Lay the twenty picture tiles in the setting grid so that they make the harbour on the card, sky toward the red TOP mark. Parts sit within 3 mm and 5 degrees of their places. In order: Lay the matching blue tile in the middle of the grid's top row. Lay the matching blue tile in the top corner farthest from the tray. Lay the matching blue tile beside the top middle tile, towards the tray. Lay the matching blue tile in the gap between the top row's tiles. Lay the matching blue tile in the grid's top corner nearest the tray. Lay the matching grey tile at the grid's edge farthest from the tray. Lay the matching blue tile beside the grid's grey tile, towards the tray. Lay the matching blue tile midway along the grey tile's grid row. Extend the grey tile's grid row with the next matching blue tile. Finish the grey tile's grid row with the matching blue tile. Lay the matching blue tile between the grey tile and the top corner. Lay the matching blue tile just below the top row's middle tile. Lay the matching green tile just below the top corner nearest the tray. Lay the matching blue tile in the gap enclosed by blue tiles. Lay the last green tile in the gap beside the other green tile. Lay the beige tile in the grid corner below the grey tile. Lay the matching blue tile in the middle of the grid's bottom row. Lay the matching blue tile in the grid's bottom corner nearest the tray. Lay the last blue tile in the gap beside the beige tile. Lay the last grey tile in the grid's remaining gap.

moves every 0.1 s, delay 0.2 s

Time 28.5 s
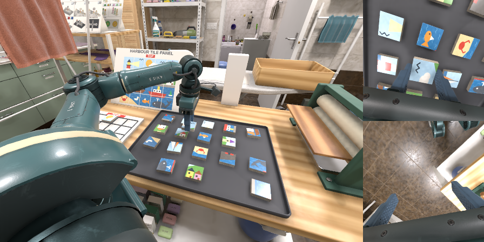C534 R623529219499600500434499575110e592493153 L501587369500600501473501404047e432543341 E549534

L434500520
L435500520e468502475
L435501519e473503477
L434503520500501501500e477502478
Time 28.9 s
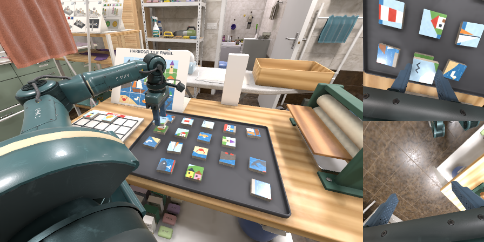C534 R623529219499600500434500575110e592493153 L476587376501600500472501404047e419543332 E549534

L435505520e481500481
L436508519e485501484
L445508517e490502489
L457506513
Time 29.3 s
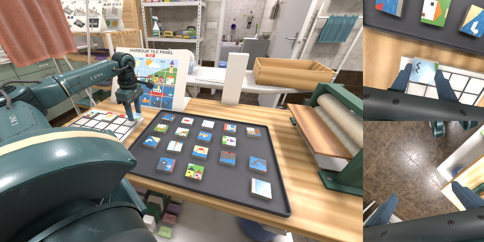C534 R623528219499600500434500575110e592493153 L445588385500600500471500404047e408543321 E549534

L473503509
L485501505
L494500502
hold
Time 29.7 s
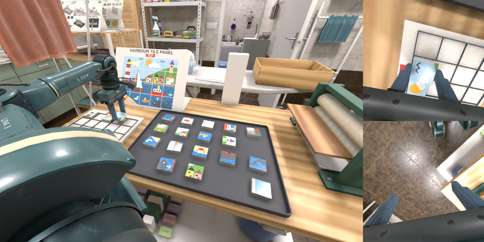C534 R623528219499600500434500575110e592493153 L432590389500600500471500404047e406543319 E549534

hold
L500504501
L500509501
L500511501
L500510500
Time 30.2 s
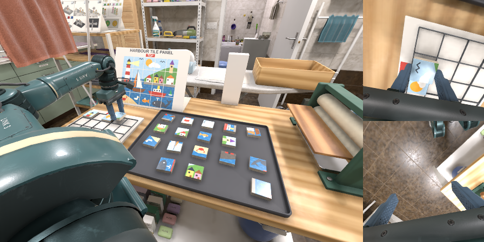C534 R623528219499600500434500575110e592493153 L431591390500600500471500404047e406543319 E549534

L500507500
L500504500500500500510
L500502500500500500507
hold
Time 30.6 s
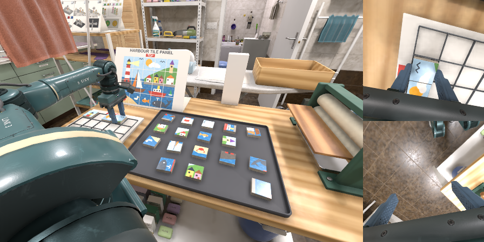C534 R623528219499600500434500575110e592493153 L431595390500600500471500404047e406543319 E549534

hold
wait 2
L500494500
L501487499500500500508
L507483499500497500500
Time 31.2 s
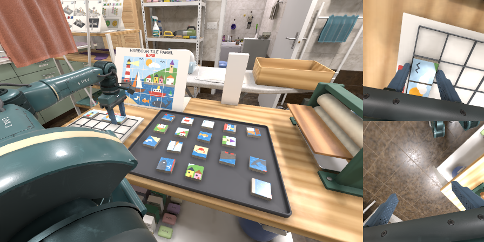C534 R623528219499600500434500575110e592493153 L431595390500600500471500404054e406543319 E549534

L516483499500493500500
L531486499500486500500
L546490497499480500500
L558495496499475500500
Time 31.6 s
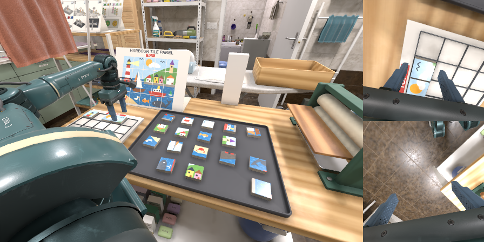C534 R623528219499600500434500575110e592493153 L436588389500600500479500402062e408543321 E549534

L566498496500471500500
L567499495500470500500
L568499495500470500500
L569500495500469499500
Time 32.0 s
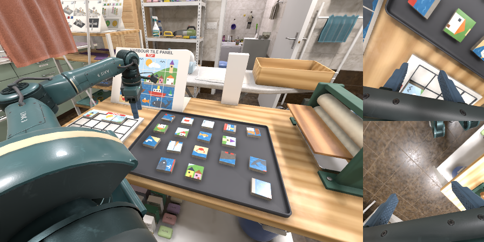C534 R623528219499600500434500575110e592493153 L461586388499600500516500401062e417543331 E549534

Re500500499 L569501496500469499500e541498526
L569502496499469499500
L568503496500469500500
L567508495500469500500
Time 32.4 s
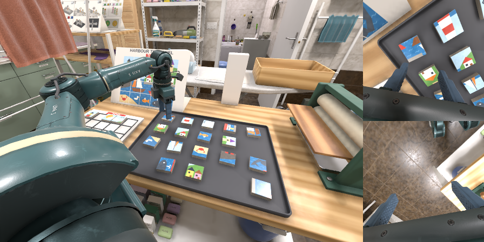C534 R623528219499600500434500575110e592493153 L491587386500600500558500418062e435542342 E549534

L567510496500470499500
L557511496500474499500
L544509497500480500500
L528505498500487500500
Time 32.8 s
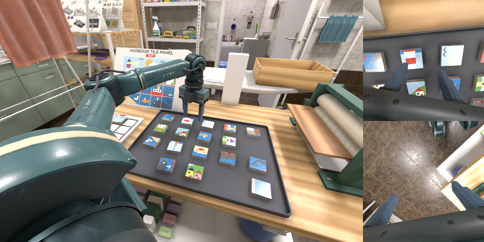C534 R623528219499600500434500575110e592493153 L519590384500600500587500451062e456544348 E549534

L515502499500493499500
L506500500
hold
hold
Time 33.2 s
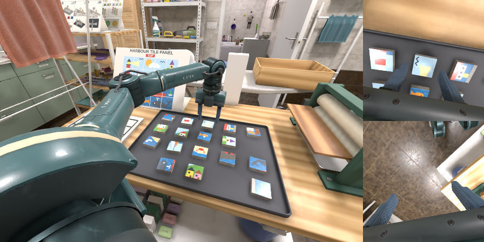C534 R623528219499600500434500575110e592493153 L530592384500600500594500467062e464544349 E549534

hold
hold
hold
L499500500
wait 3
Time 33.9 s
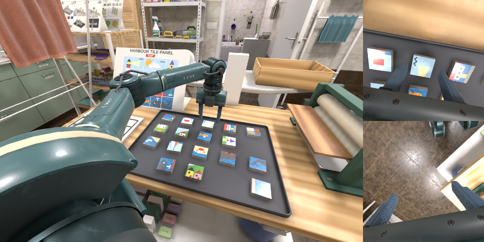C534 R623528219499600500434500575110e592493153 L530592384500600500594500466062e463544349 E549534

L498507500501500501500
L497513499501500501492
L498515499
L500511499
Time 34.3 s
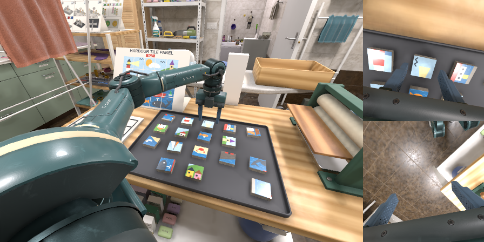C534 R623528219499600500434500575110e592493153 L529595384499600501594501466060e463545349 E549534

L500507499
L500502500
hold
L501499500500500500481
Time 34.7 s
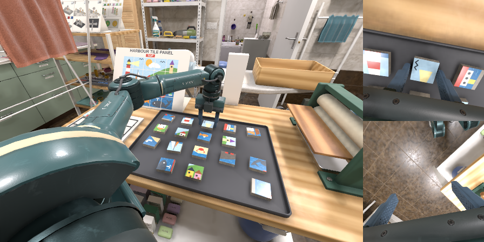C534 R623528219499600500434500575110e592493153 L529598383499600501594501466054e462546349 E549534

hold
L500500500
hold
hold
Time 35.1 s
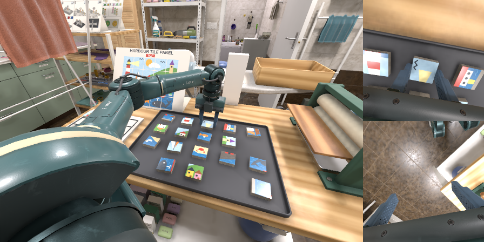C534 R623528219499600500434500575110e592493153 L529598383499600501594501466047e463546349 E549534

hold
L497491500
L492482501500503500500
L476476503500509500500
L457477505500515500500
L442482507500520500500
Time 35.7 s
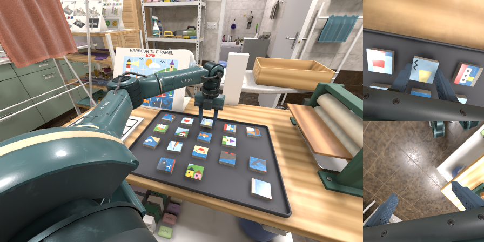C534 R623528219499600500434500575110e592493153 L527593384500600501593501463047e459544349 E549534

L435490507500523500500
L434496508499524500500
L433499508499524501500
L433501508500523501500
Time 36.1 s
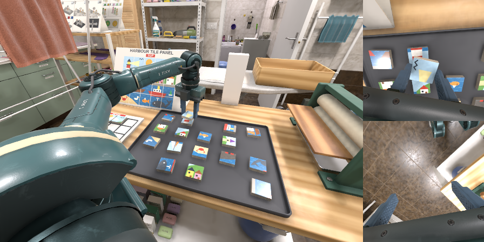C534 R623528219499600500434500575110e592493153 L501586386500600501578501437047e438543343 E549534

L434501507500524500500
L434500508500524500500
L433500508500524500500
L433500508501524500500
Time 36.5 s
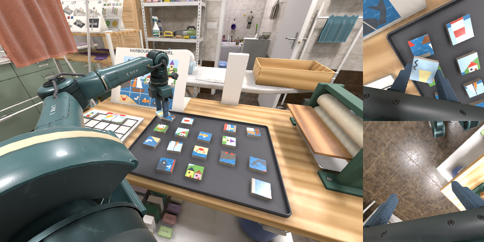C534 R623528219499600500434500575110e592493153 L473586390500600500551500414047e421543334 E549534

L434500508501524501500e477501480
L434501508500524501500e482502484
L434503508500524501500e486502486
L434505508500524500500e490501489
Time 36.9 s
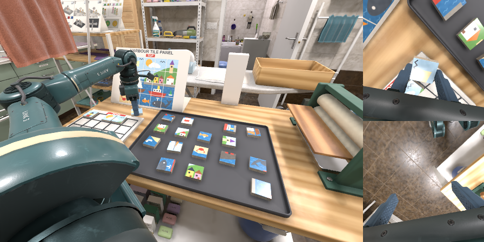C534 R623528219499600500434500575110e592493153 L444586393500600500518500402047e411542325 E549534

L435507508501523500500e493501493
L444507507501520501500
L458506506501516501500
L473503504500511501500
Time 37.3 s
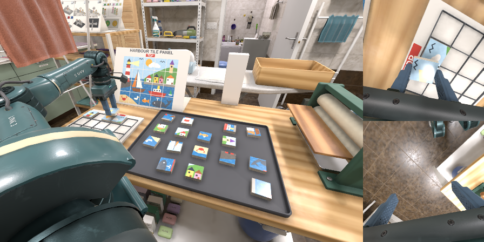C534 R623528219499600500434500575110e592493153 L419588395501600500488500401047e408543322 E549534

L485501502500506500500
L495500501
hold
hold
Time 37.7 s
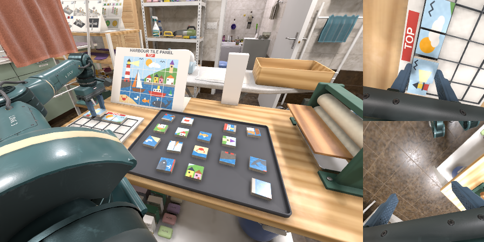C534 R623528219499600500434500575110e592493153 L406590397501600500471500404047e409543322 E549534

hold
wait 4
L501504500500500502500
L501509500
L500511500
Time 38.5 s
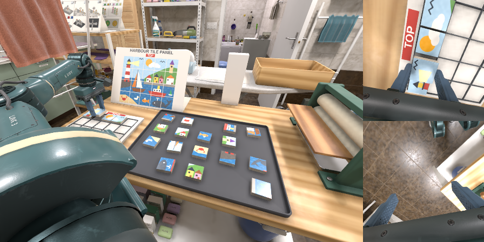C534 R623528219499600500434500575110e592493153 L406590397500600500471500404047e409543323 E549534

L499510499
L499507499
L500505500500500501510
L501502500500500501507
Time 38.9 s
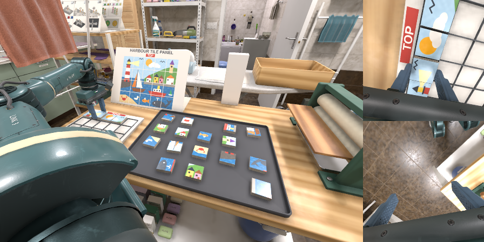C534 R623528219499600500434500575110e592493153 L406595397499600500471499404047e408543322 E549534

hold
hold
hold
hold
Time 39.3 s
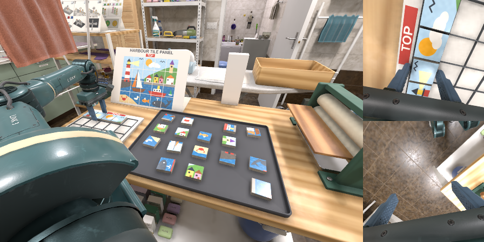C534 R623528219499600500434500575110e592493153 L406595397498600500471499404054e408543322 E549534

hold
hold
L499500500
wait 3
L500493500
L501486500500501500508
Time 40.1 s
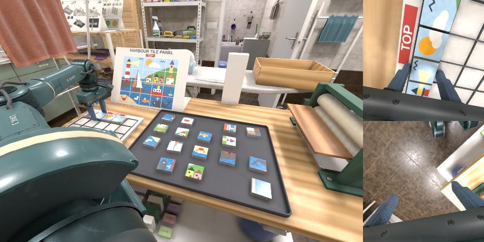C534 R623528219499600500434500575110e592493153 L406595397498600500471499404054e408543322 E549534

L506483498500502500500
L514484496500505500500
L527487492500509500500
L540490488500513500500
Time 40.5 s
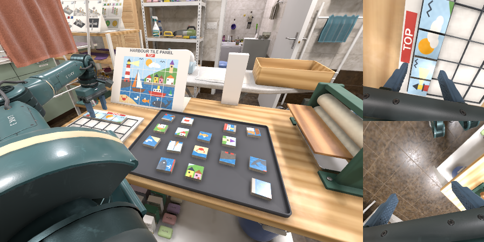C534 R623528219499600500434500575110e592493153 L409589396498600500468499405062e408542322 E549534

L551495484499516500500e497503497
L557498482499518499500e499503500
L560499482499519499500e502502504
L561500482499520499500e506500508
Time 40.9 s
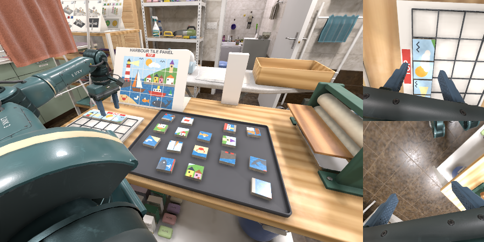C534 R623528219499600500434500575110e592493154 L426586391498600500450499413062e406542320 E549534

L561501482499520499500e510500511
L562501481499520499500e513500515
L561500481500520500500
L561500482500520500500
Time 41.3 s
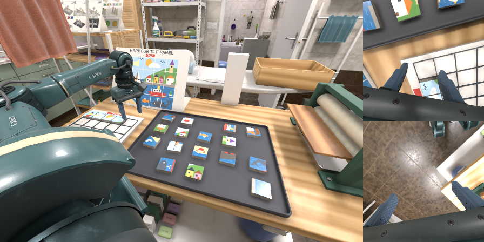C534 R623528219499600500434500575110e592493153 L455586383499600500425499434062e410543324 E549534

L561500482499519499500
L561500482499519499500
L560500482500520499500
L560500482500520499500
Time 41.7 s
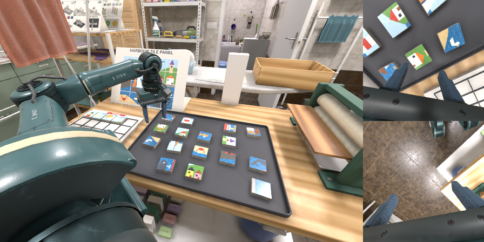C534 R623528219499600500434500575110e592493153 L481586375499600500409499458062e421543334 E549534

L560500482500520500500
Re500500500 L561500482500520500500e544497522
L560501482500519499500e545495518
L560503482500519499500
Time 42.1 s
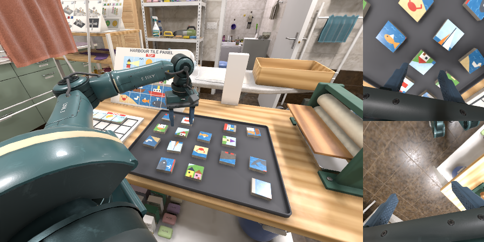C534 R623528219499600500434500575110e592493153 L507586367499600500401499487062e438543343 E549534

L560508482499519499500
L559511483500519499500
L550511485500517499500
L539509488500513500500
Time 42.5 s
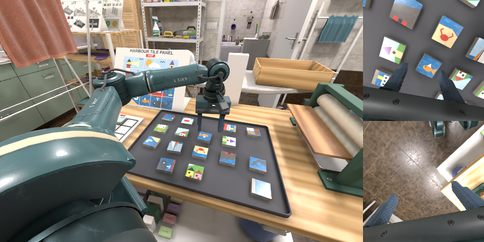C534 R623528219499600500434500575110e592493153 L533589360500600500401500515062e459543349 E549534

L525505493500508500500
L514502497500504499500
L506501499
hold
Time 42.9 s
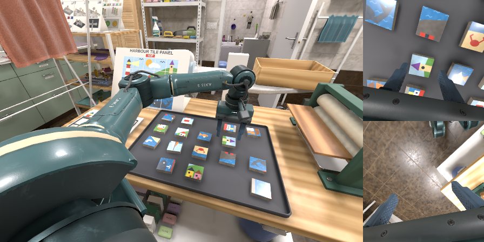C534 R623528219499600500434500575110e592493153 L544592356499600500404499528062e470544349 E549534

hold
hold
L499506500
L499512500500500500492
L499514500
